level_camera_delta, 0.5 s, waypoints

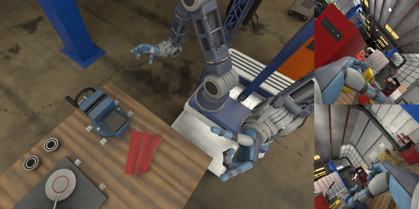R -57 588 550, -40 -12 -91, -87 -26 42, 68, tips 13 -10 103, 14 89 104, 4 52 93, -11 53 96. L 145 360 69, -98 -17 -4, -4 1 100, 61, tips 13 11 103, 13 -89 104, 5 -37 63, -9 -34 56. Camera 1664, 3 89 45, 100 -3 0

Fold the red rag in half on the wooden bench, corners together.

R500500500500500500491t500500500i499499500m501484470r502480459 L500500500500500500499t500500500i500501500m500500500r500500500
